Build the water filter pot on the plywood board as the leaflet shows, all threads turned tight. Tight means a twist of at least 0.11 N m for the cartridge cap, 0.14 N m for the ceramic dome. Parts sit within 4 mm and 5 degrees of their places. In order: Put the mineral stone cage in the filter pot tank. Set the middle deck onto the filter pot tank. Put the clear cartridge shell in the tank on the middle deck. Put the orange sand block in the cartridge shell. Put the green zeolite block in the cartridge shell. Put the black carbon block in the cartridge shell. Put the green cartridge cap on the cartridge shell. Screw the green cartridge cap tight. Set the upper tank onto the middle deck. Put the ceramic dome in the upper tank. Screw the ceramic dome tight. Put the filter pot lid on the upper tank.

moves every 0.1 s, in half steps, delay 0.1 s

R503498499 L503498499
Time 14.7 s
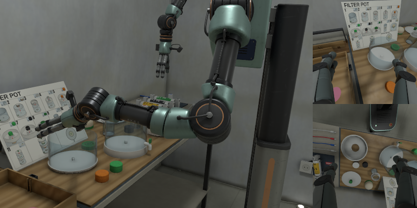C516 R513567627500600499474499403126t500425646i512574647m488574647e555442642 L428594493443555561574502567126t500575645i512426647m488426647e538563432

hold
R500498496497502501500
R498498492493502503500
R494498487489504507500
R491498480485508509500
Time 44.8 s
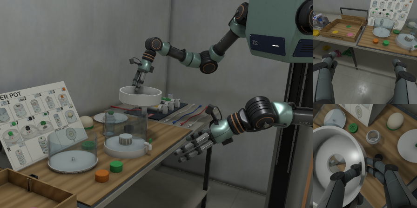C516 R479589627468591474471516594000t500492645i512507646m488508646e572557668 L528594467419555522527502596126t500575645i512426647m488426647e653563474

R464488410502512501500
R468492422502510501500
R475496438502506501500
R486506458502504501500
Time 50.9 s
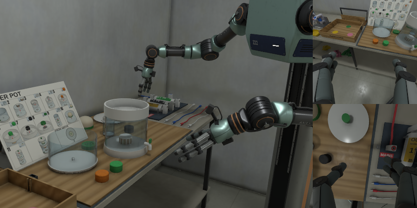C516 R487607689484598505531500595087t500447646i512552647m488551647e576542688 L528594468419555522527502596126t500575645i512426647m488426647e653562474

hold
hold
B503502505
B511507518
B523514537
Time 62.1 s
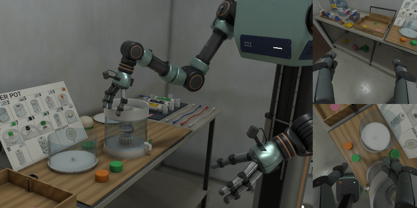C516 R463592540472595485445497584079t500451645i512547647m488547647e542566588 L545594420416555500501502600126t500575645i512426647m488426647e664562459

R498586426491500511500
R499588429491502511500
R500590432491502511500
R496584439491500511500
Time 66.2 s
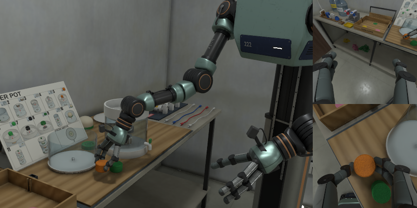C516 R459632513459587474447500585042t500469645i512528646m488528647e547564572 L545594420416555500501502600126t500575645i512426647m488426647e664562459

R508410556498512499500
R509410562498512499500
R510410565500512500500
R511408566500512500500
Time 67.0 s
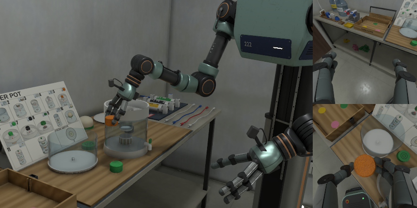C516 R464596538456587480462502593042t500469645i512528646m488528647e554571589 L545594420416555500502502600126t500575645i512426647m488426647e664562459

R517432583499514502500
R520446594499516502500
R522470602500516500500
R522488605501514498500
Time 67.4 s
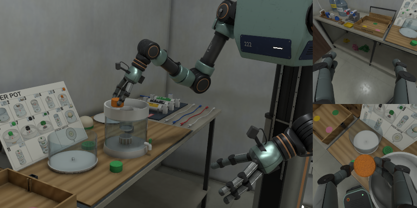C516 R468584555453587484472502596042t500469645i512528646m488528647e551570605 L545594420416555500502502600126t500575645i512426647m488426647e664562459

R523502603503514499500
R522506594502512501500
R518510577503510499500
R514512558501508498500
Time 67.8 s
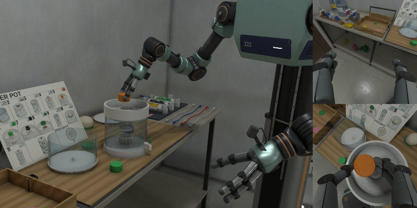C516 R473584577452587490482501598042t500469645i512528646m488528647e550557640 L545594421416555500502502600126t500575645i512426647m488426647e664562459

R509518539501506498500
R506522520
R505514508
R503504502
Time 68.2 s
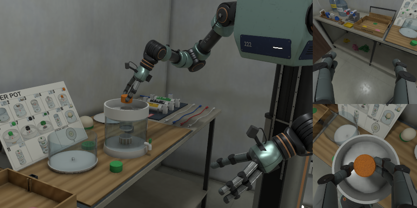C516 R474589582452587492484501599042t500469645i512528646m488528647e551552648 L545594421416555500501502600126t500575645i512426647m488426647e664563459

hold
hold
R500514500501502498500
R501532498
R501538498499500497500
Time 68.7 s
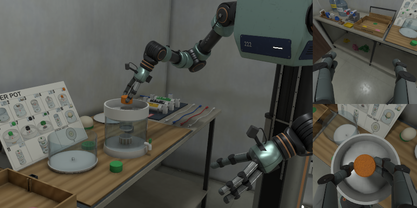C516 R474590582452588492485500599042t500469645i512528646m488528647e552553646 L545594421416555500501502600126t500575645i512426647m488426647e664562459

R502532501
R502518501
hold
hold
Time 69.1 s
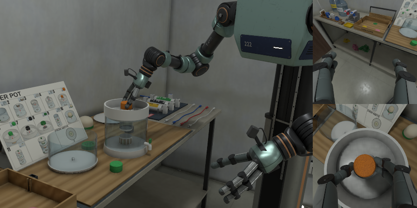C516 R474595582453588492484500599042t500469645i512528646m488528646e555557643 L545594420416555500501502600126t500575645i512426647m488426647e664562459

hold
R503492502
R503476502
R502462501
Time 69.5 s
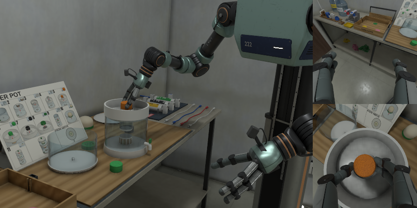C516 R474595582454588493484500599042t500469645i512528646m488528646e554557643 L545594420416555500501502600126t500575645i512426647m488426647e663563459

R502460501
R503472502
hold
hold
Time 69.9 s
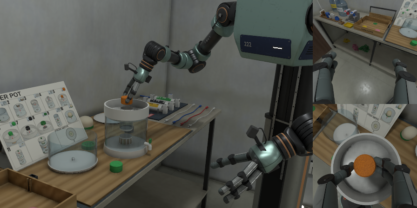C516 R474589582454588492485501599042t500469645i512528646m488529646e551553647 L545594421416555500501502600126t500575645i512426647m488426647e664562459

hold
hold
R503516499
R503532499
R502538501
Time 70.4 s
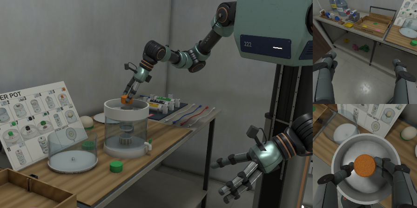C516 R474591581454588492485501599042t500469645i512528646m488529646e553555645 L545594421416555500501502600126t500575645i512426647m488426647e664563459

R502532501
R502518501
hold
hold
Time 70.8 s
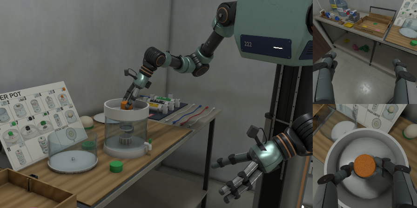C516 R474595581453588492484500599042t500469645i512528646m488528646e555557643 L545594421416555500501502600126t500575645i512426647m488426647e664562459

hold
R502492501
R502476501
R501462503497500501500
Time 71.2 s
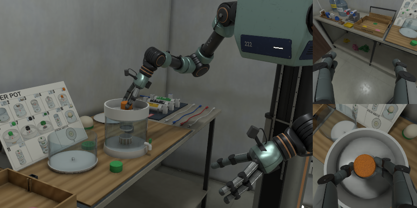C516 R474595581454588493484500599042t500469645i512528646m488529646e554557643 L545594420416555500501502600126t500575645i512426647m488426647e663563459

R503462502
R503472502
hold
hold
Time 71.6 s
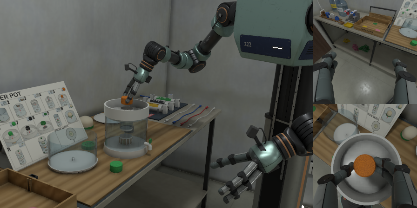C516 R474589582453588492485501599042t500469645i512528646m488529646e551553647 L545594421416555500501502600126t500575645i512426647m488426647e664563459

hold
hold
hold
R504514500
R504532500
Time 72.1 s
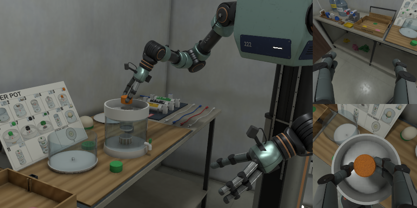C516 R474589582453588492485501599042t500469645i512528646m488529646e551553647 L545594421416555500501502600126t500575645i512426647m488426647e664562459

R503538502
R502532501
R502518501
hold
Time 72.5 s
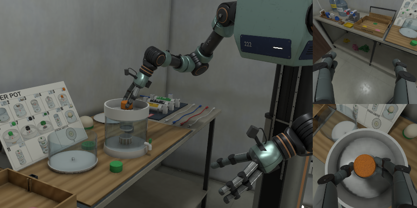C516 R474595581453588492484501599042t500469645i512528646m488528646e555557644 L545594421416555500501502600126t500575645i512426647m488426647e664562459

hold
hold
R502492501
R502476501
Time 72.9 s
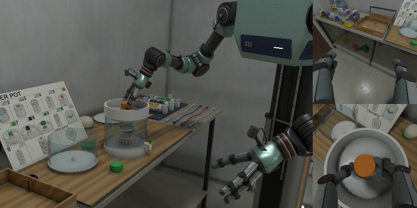C516 R474595581453588492484500599042t500469645i512528646m488528646e555557643 L545594420416555500501502600126t500575645i512426647m488426647e663563459

R502462501
R503462502498500499500
R503472502
hold
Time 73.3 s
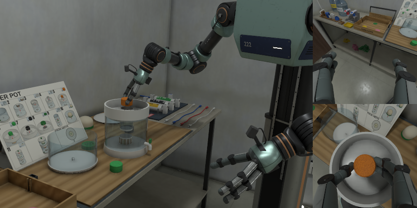C516 R474590581454588492485501599042t500469645i512528646m488529646e551554646 L545594421416555500501502600126t500575645i512426647m488426647e664563459

hold
hold
hold
R502514501
R502530501
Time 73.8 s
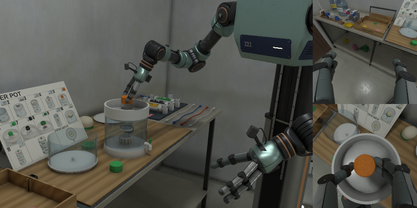C516 R474589582454588492485501599042t500469645i512528646m488529646e550553647 L545594420416555500501502600126t500575645i512426647m488426647e664562459

R502538501
R502532501
R503518502
hold
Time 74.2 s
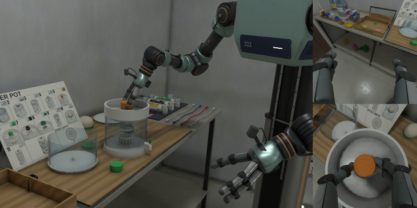C516 R474595581454588491485501599042t500469645i512528646m488528646e554557644 L545594421416555500501502600126t500575645i512426647m488426647e664562459

R502508501
hold
hold
R503492502
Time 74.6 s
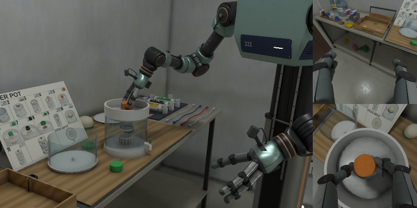C516 R474595581453588492484501599042t500469645i512528646m488528646e555557643 L545594420416555500501502600126t500575645i512426647m488426647e664563459

R503476502
R501464503
R502460501
R503472499
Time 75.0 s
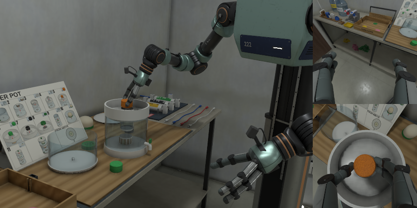C516 R474592582454588492485501599042t500469645i512528646m488528646e552555645 L544594420416555500501502600126t500575645i512426647m488426647e664563459

hold
R502496501
hold
hold
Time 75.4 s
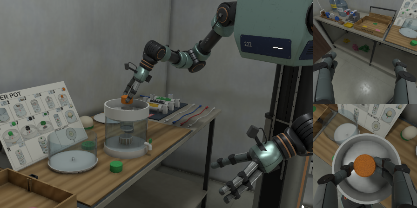C516 R474589581454588492485501599042t500469645i512528646m488528646e550553647 L545594421416555500501502600126t500575645i512426647m488426647e664562459

R503516502
R503532502
R503538502
R503530502500500500500
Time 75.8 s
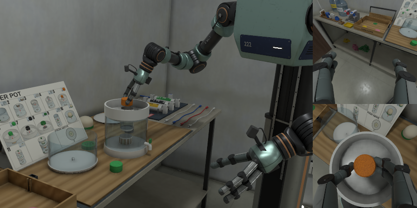C516 R474593582454588492485501599042t500469645i512528646m488529646e553555645 L545594421416555500501502600126t500575645i512426647m488426647e664562459

R503518502
hold
hold
hold
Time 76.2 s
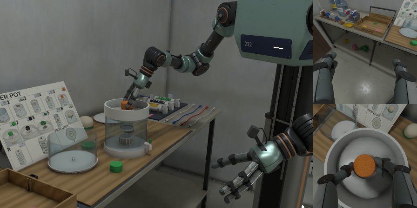C516 R474595582453588492484501599042t500469645i512528646m488528646e554557644 L545594420416555500501502600126t500575645i512426647m488426647e664563459

R502492501
R502478501
R502464501
R503460502
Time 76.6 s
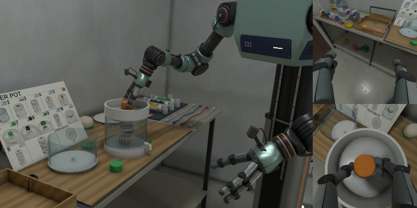C516 R474594582454588492485501599042t500469645i512528646m488528646e553556645 L545594420416555500501502600126t500575645i512426647m488426647e664563459

R503472502
R502486501
hold
hold
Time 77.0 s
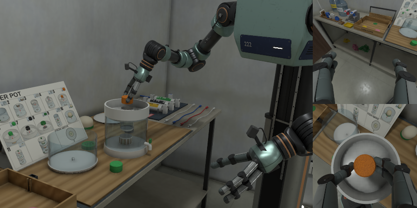C516 R474589582454588492485501599042t500469645i512528646m488528646e550552647 L545594421416555500501502600126t500575645i512426647m488426647e664562459

R502514501
R503530499
R503534499
R503526499
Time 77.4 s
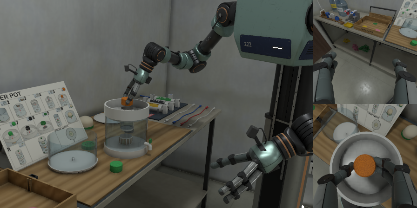C516 R474592581454588491485502599042t500469645i512528646m488528646e552554646 L545594421416555500501502600126t500575645i512426647m488426647e664563459

R502514501500500500500
hold
hold
hold
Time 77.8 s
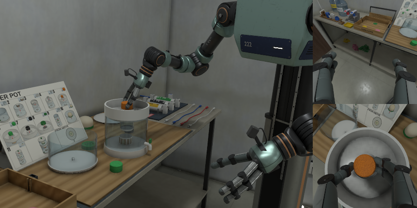C516 R474595581454589492485501599042t500469645i512528646m488528646e554557644 L545594420416555500501502600126t500575645i512426647m488426647e664562459

R502498504
hold
R502498504
hold
hold
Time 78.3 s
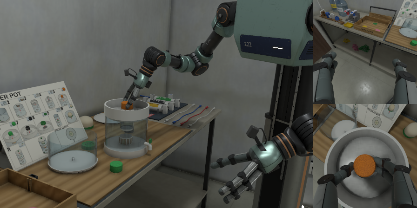C516 R474595582454589492485502599042t500469645i512528646m488528646e554556644 L545594420416555500501502600126t500575645i512426647m488426647e664563459

hold
Rt500512497i500491498m500491498
Rt500499500i500499500m500499500
Rt500499500i500501500m500501500
Rt500498500i500503500m500503500
Rt500497500i500504500m500504500
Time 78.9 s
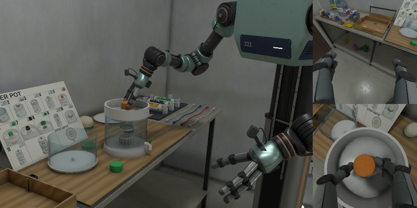C516 R474595582454589492485501599045t500467645i512529647m488529646e554556645 L545594421416555500501502600126t500575645i512426647m488426647e664562459

Rt500493500i500509500m500509500
Rt500485500i500516500m500520500
Rt500488500m500521500
Rm500512500
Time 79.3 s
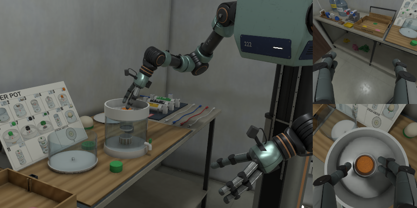C516 R474595582454589492485502599068t500456646i512541647m488543647e554556645 L545594420416555500501502600126t500575645i512426647m488426647e664563459

Rm500502500
Rm500497500
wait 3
R502496501
hold
